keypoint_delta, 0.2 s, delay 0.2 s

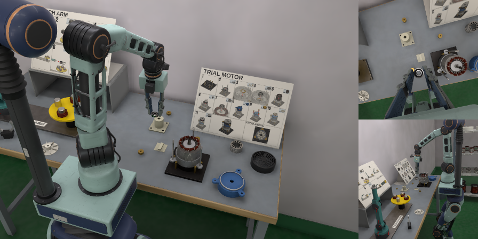R -71 828 1088, 2 99 10, 96 1 -27, 31. Base. Camera 1057, 2 63 78, 100 -3 0

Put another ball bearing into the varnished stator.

R582497440517498515497497521 B500500500
